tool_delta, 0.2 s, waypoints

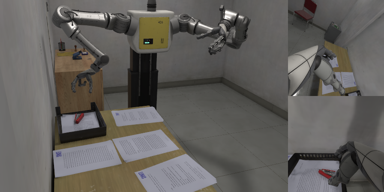R -367 580 1437, -3 88 -47, -100 -3 1, 80, tips 11 3 134, 26 99 136, 7 99 135, -11 43 71. L 307 235 1255, -89 41 -19, -34 -33 88, 104, tips 9 10 133, 25 -112 135, 7 -113 135, -11 -113 131. Camera 766, 1 39 92, 100 -2 0

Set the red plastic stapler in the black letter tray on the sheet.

R498491480500500500516t498491500i500509500m500510500r500500500 L500500500500500500500
